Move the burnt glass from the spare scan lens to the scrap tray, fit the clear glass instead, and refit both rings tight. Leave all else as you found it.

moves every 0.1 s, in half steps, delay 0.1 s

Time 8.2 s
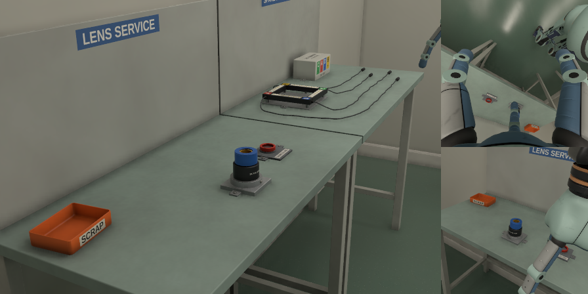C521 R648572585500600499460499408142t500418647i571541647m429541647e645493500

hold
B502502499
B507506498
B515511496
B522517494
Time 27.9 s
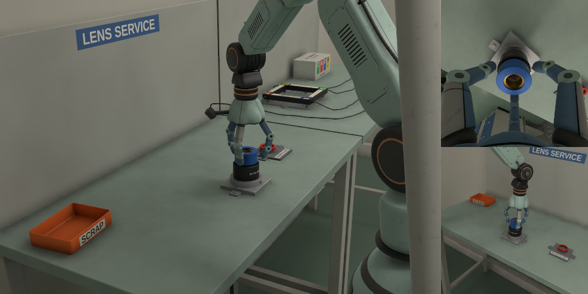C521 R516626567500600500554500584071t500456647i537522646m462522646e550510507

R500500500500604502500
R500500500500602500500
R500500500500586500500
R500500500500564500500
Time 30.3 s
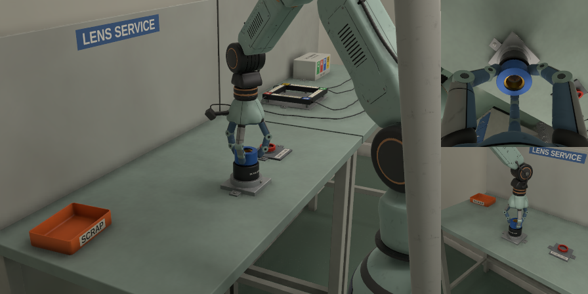C521 R515626567500600500509500600051t500466646i528517645m470518646e550510507

R502498500502394498500
R502498502502396500500i469482483
R502498502500396500500
R502498502500394498500
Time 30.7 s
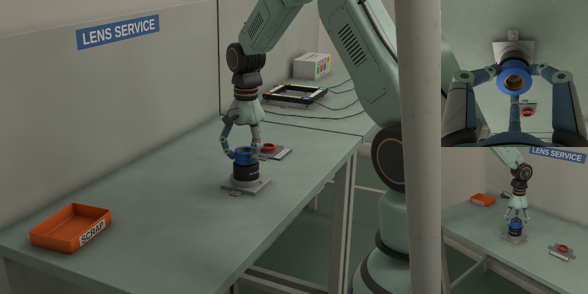C521 R515626566500600500436500576051t500466646i528517645m470518646e550510507

R502498502502392498500
R502498502502394500500i469482484m532479483
R502498502502394500500
R500498502502396500500
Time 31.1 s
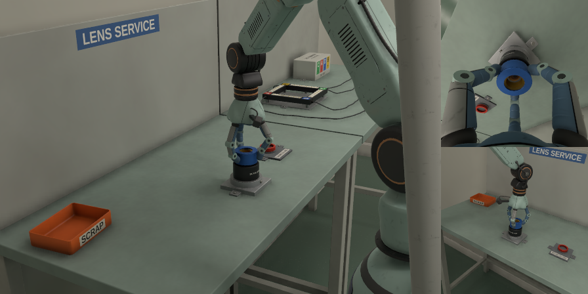C521 R516626566500600500401500515051t500467646i528517645m470518646e550510507

R500498502502394498500
R500498504502396498500
R500498502502394500500t500526490i471482485
R500498502500396500500
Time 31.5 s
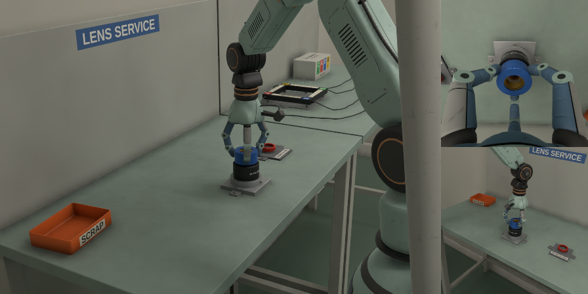C521 R516626566500600500426500432051t500467646i528517645m470518646e550509507

R500498502500396500500m532480483
R498498502502398500500
R498498502502414500500
R498498500502436500500
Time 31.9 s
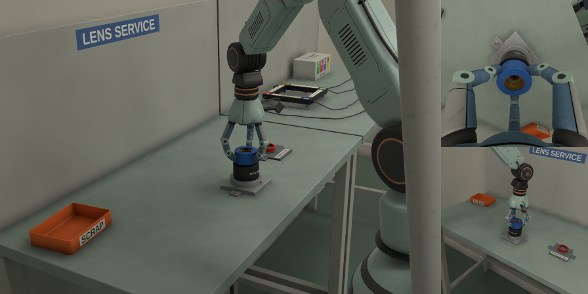C521 R516626567500600500494500400051t500467646i528517645m470518646e550510507

R500498500500464500500
R500498500500488500500
hold
hold
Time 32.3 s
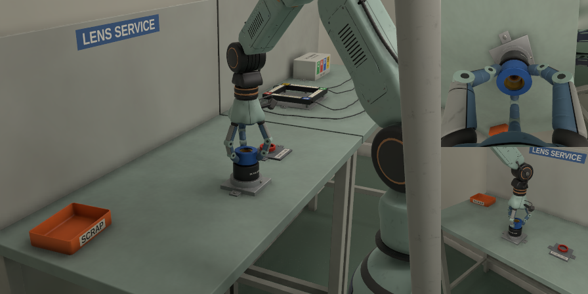C521 R516626567500600500517499401051t500466646i528517645m470518646e550510507

Rt500513496i485490495m517489494
R498498500500502500500t500501500i499500500m501500500
Rt500498500i502501500m498501500
R500500500500506502500t500496500i503502500m497502500
R500500500500526502500t500492500i507504500m493503500
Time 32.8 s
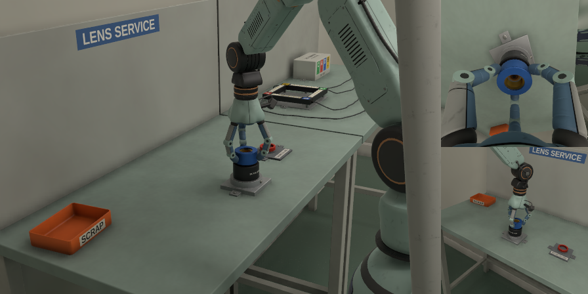C521 R516625567500600500516499401055t500465646i530518646m469519647e550510507

R500500500500550500500t500492500i508504500
R500500500500576500500t500495500i506503500m496502500
R500500500500596500500i502501500
R500500500500604500500
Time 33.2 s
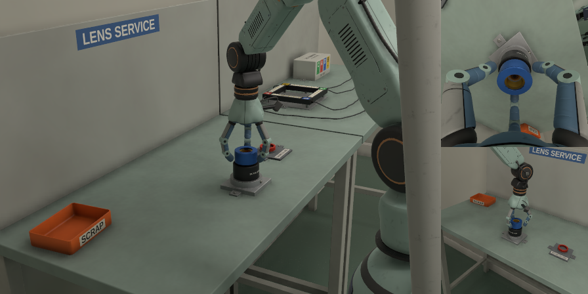C521 R516625567500600500471500404071t500457646i538522646m463522647e550509507

R500500500500606500500
R500500500500604502500
R500500500500604502500
R500500500498604502500
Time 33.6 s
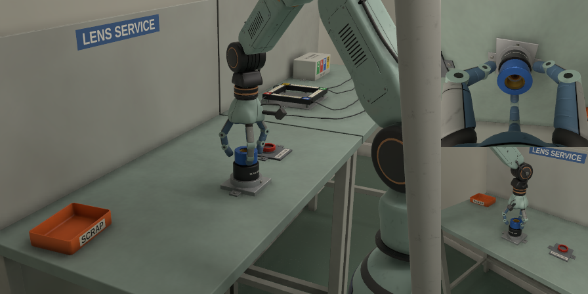C521 R516625567500600500411500455071t500457646i537522646m462522647e550509507

R500500500498604500500
R500500500500606500500
R500500500500604500500
R500500500500604502500
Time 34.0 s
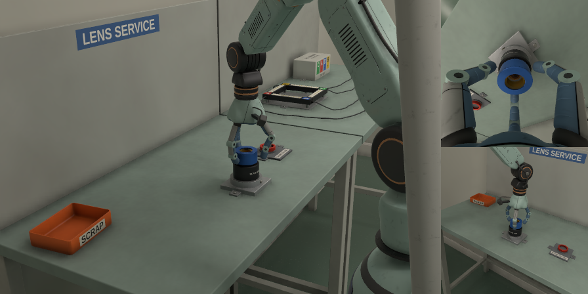C521 R516625567500600500405500532071t500457646i537522646m462522647e550509507

R500500500500606502500
R500500500500606502500
R500500500498604500500
R500500500498606500500
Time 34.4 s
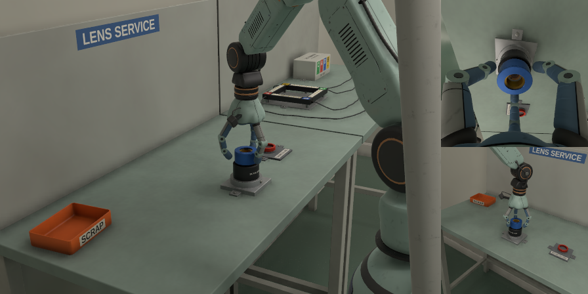C521 R516625567500600500457500590071t500456646i537522646m462522647e550509507

R500500500500606502500
R500500500500606502500
R500500500500604500500
R500500500500606500500
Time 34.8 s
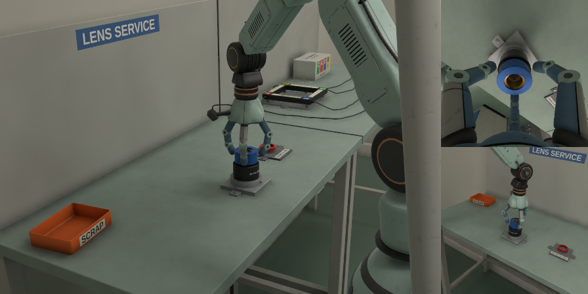C521 R516625567500600500536500593071t500457646i537522646m462522647e550509507

R500500500500604502500
R500500500500606502500
R500500500500602500500
R500500500500584500500
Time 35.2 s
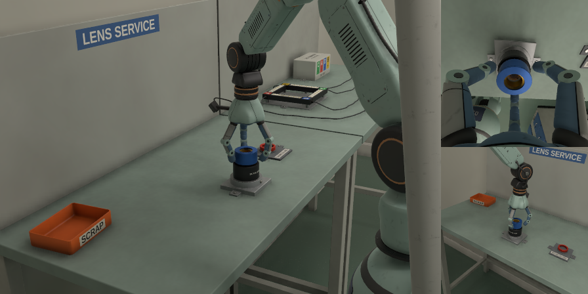C521 R516625567500600500591500540071t500457646i537522646m462522647e550509507

R500500500500566500500
R500500500500536500500
hold
hold
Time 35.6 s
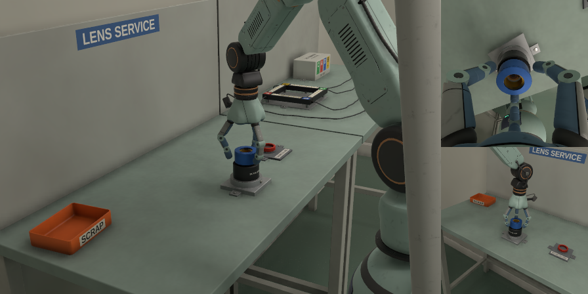C521 R516625567500600500600500501071t500457646i537522646m462522647e550510507

R500500500500498500500t500505500i496497500m505497500
R500500500500496500500t500512500i490494500m510494500
Rt500502500i499499500m501499500
Rt500509498i488493497m512493497
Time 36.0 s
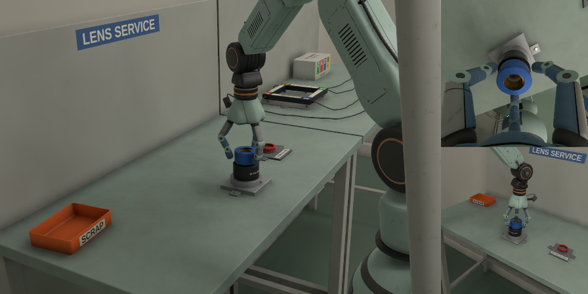C521 R516625567500600500600500503057t500464646i532519646m468519647e550510507

Rt500520493i475485490m526485489
R500500500500496500500t500533486i462478478m539477477
R500500500500476500500t500533485i461478476m540477475
R500498500500450500500i462479477m539478476
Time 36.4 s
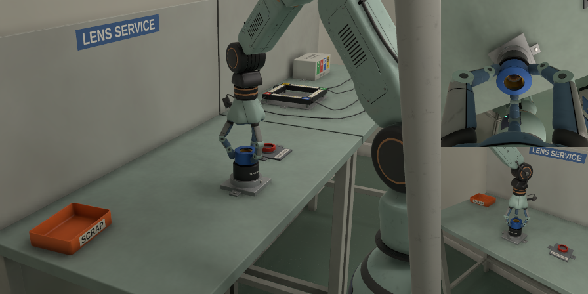C521 R516626567500600500600500507051t500466646i529517645m470516646e550510507

R500498500500424500500t500530486i464479478m538479477
R500498500500404500500t500529487i465479479m537480478
R502498500500396500500t500529488i465480480m536480479
R502498500500394500500t500528488
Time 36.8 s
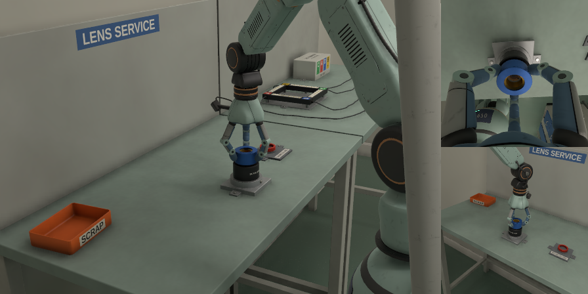C521 R515626567500600500584500554051t500466645i529517645m470517646e550510507

R500498500500396498500
R502496500502394498500i466480481
R502496500500392500500m536481480
R502496500500394500500
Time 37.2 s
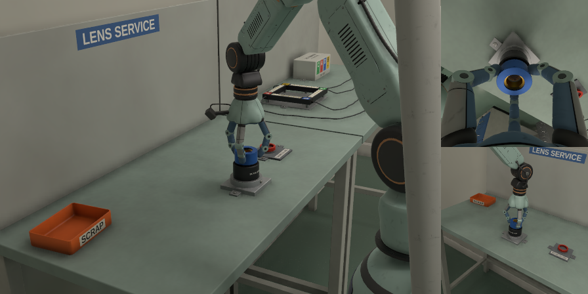C521 R515625567500600500510500600051t500466645i529517645m471517646e550509507

R502496502500394500500
R500496502502396498500
R500496502502394498500
R500496500500394500500
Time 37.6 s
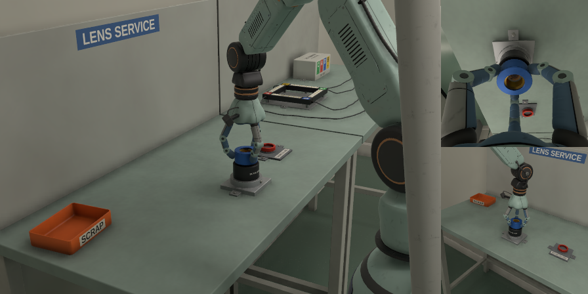C521 R516625567500600500435500576051t500466645i530516645m471517646e550509507

R500496502500394500500
R500496502502392498500
R500496500502394498500t500527489i465482481m534480481
R500496500502396500500
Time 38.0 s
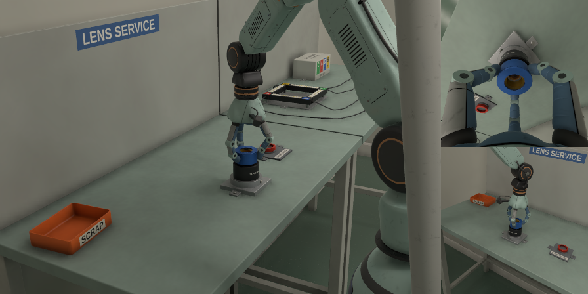C521 R516625567500600500400500505051t500466645i530516645m471517646e550510507

R500494502502396500500
R500494502502392500500
R500494502502396498500
R500494502502394498500
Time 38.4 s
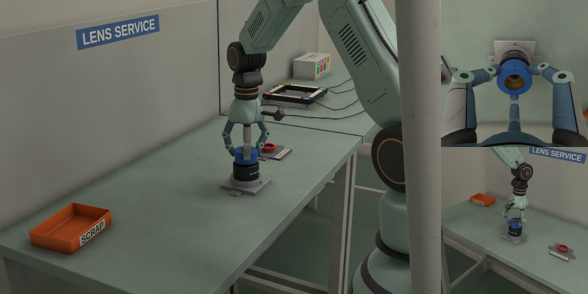C521 R516625567500600500426499432051t500467645i529517645m470517646e550509507

R500494500502394500500
R500494500502400500500
R500494500500416500500t500526490i467481482m535481481
R500500500500436500500
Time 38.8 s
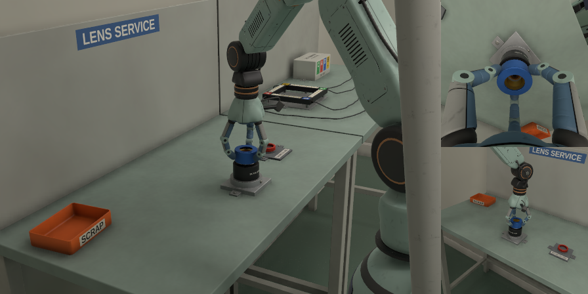C521 R516624567500600500494500400051t500467645i529517645m470517646e550509507

R500502500500464500500
hold
hold
R500486500500500500500
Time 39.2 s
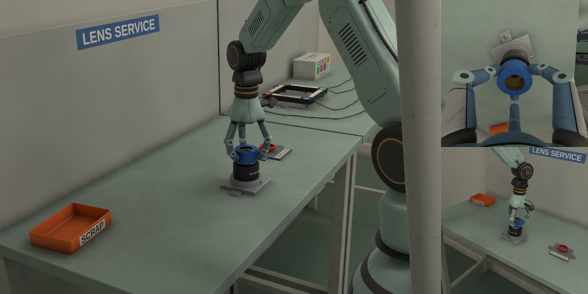C521 R516625567500600500516500401051t500467645i529517645m470517646e550509507

R500472500
R498456498500498500500
R492450496
R469462488500494500500
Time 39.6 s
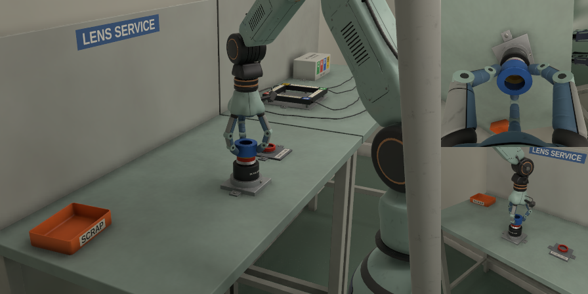C521 R515618566500600500517500402051t500467645i529517645m470517646e552506503

R443482477500488500500
R424512468500486500500
R414534467500484500500
R420552469500484500500
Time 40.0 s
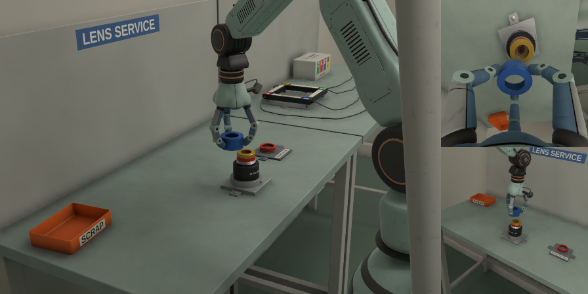C521 R504615562500600500524500403051t500467645i529517645m470517646e548507502

R426564470500484500500
R438578476500484500500
R453582483500486502500t500525490i467482482m535482481
R471574488500488502500
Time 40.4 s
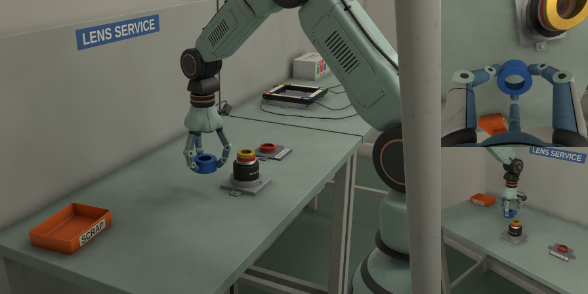C521 R487631555501600500537500407051t500467645i529517645m470517646e535518506

R488558495500490502500
R496538498500494502500
R500522500
hold
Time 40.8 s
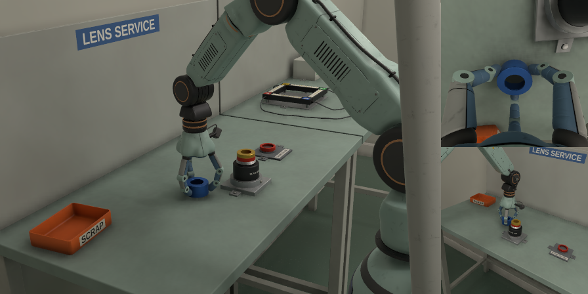C521 R484643554500600500543500410051t500467645i529517645m471517646e531523509

hold
R500502500
hold
hold
R500502500500502500500t500514496i481490494m519490493
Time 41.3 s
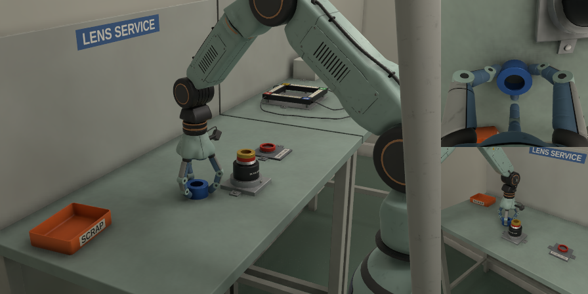C521 R484643554500600500543500410051t500467645i529517645m471517646e531523509

Rt500501500i499500500m501500500
Rt500498500i502501500m498501500
R500500500t500496500i503502500m497502500
R502490500t500489500i509505500m491505500
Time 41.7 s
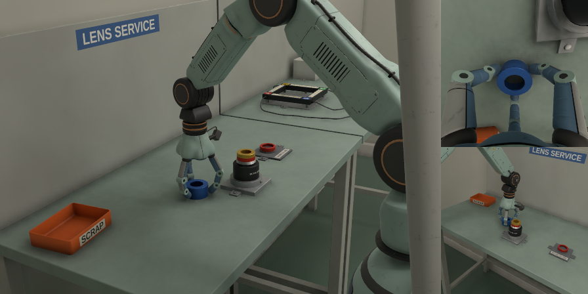C521 R484643554500600500542500409057t500464646i532519646m468519646e531523509

R502474500500502500500t500476500i522512500m479512499
R502450500500504500500i519511501m481511500
R504430502500506500500t500487500i512507500m488507500
R516416507500510500500
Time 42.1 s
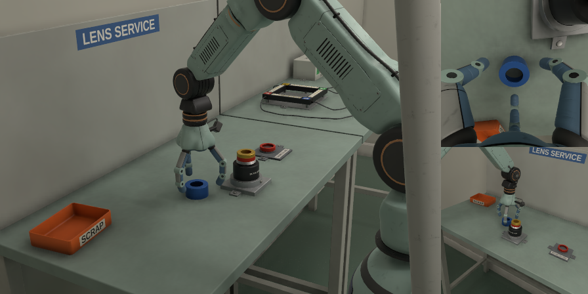C521 R484635554500600500540500409099t500442646i550529647m450529646e533520507

R531414512500514500500
R549426519500516500500
R564442524500516498500
R578460531500516498500
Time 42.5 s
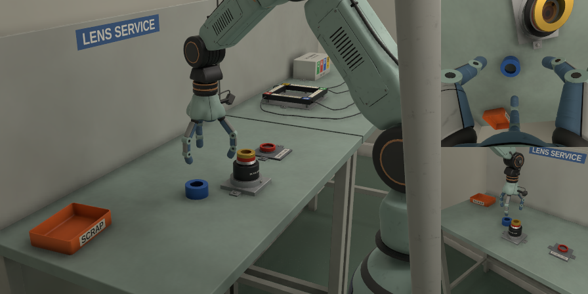C521 R493618558499600500530500405103t500440646i552530646m448530647e541511502

R582480533500514500500
R582496533500514500500
R572508528500512498500
R547514519500508498500
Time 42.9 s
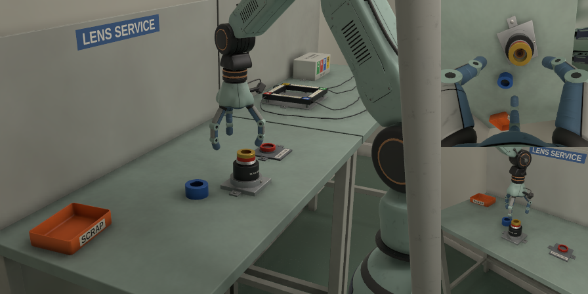C521 R512615565499600500519500402103t500440646i552530646m448530647e551506502

R527516510500506498500
R510510505
hold
R500500500
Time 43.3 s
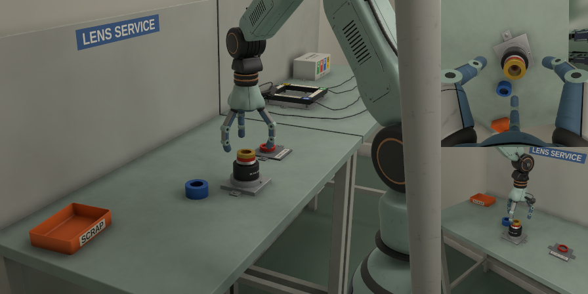C521 R516617567500600500516500401103t500440646i552530646m448530647e552507503

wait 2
R500506500t500515500i489493500m510494500
R500514500
R500524500i489494500m510494500
R500530500i489494500m510494500
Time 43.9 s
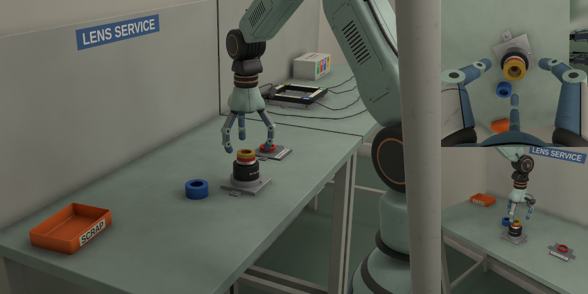C521 R516619567500600500516500401082t500453646i543524646m456525647e551508505

R500526500t500510500i490494500m510494500
R500518500t500511500i490494500m510494500
Rt500511500i490494500m510494500
Rt500511500i490494500m510494500
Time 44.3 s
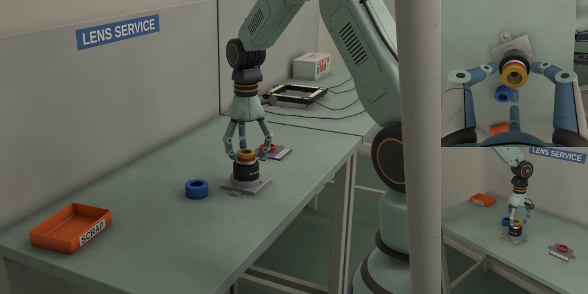C521 R516624567500600500516500401057t500464646i531518646m467519647e550509506

Rt500503500i499500500m502499500
Rt500504499i495497498m506497498
Rt500507497i490494496m510494496
Rt500512496i485491494m515491494
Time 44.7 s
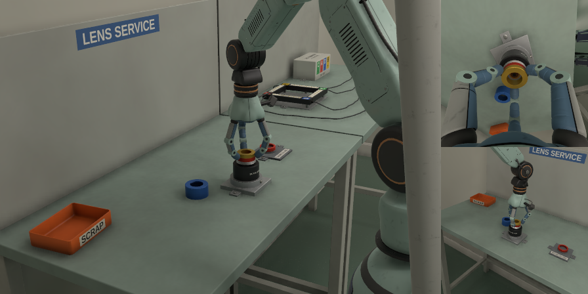C521 R516624567500600500516500401042t500470646i525514646m474515646e550509506

Rt500511497i487493495m513492495
hold
R500498500
R500488498m513493495
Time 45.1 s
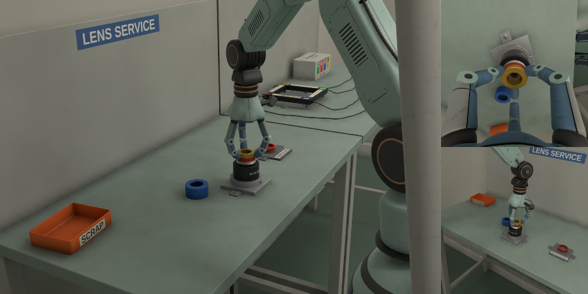C521 R516624567500600500516500401041t500471646i524514646m475514646e550509506

R500476494500498500500
R496468474500494500500
R493470448500490500500
R487490423500488500500
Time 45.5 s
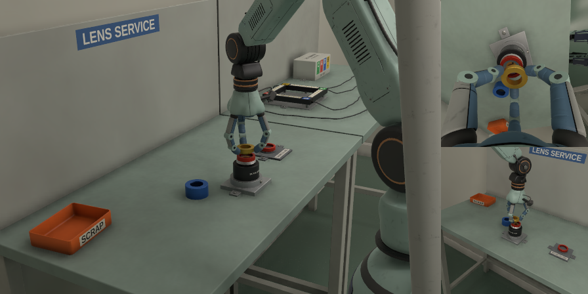C521 R515618561500600500520500402041t500471646i524514646m475514646e552505500

R485516411498486500500
R485540411498484500500
R485556417500484500500
R488570429500484500500
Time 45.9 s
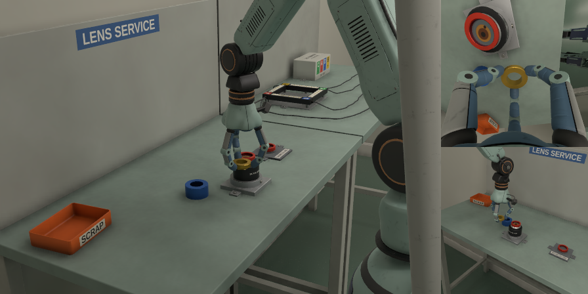C521 R512626542500600500532500405041t500471646i524514646m475514646e551502493

R491580444498486500500
R494572468498488502500
R497560484500492502500
R500538494500496500500
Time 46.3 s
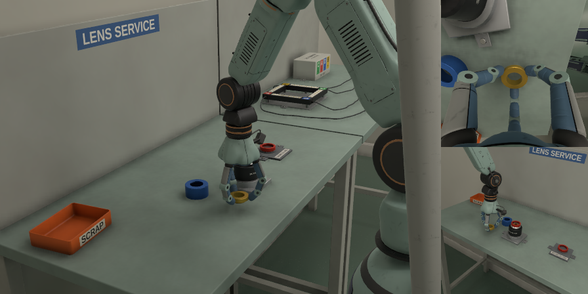C521 R510641533500600500540500408041t500472646i524514646m475514646e544507497

R500522498
R500508502
hold
R502502500
hold
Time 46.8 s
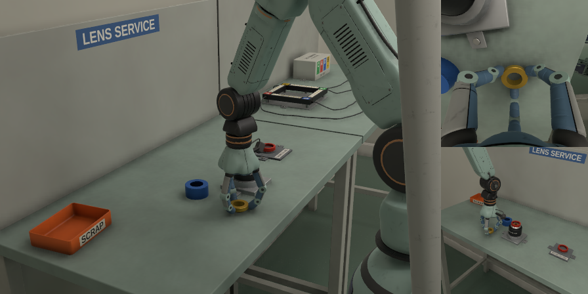C521 R510644533500600500541500409041t500472646i524514646m475515646e543508498

R500502500
hold
Rt500507498i491494497m510495497
Rt500502499i497498499m504498499
R500502500500502500500t500499500i501501500m499500500
Rt500497500i503502500m497501500
R500498500t500495500i504502500m496502500
R500486500t500482500i515508500m485509500
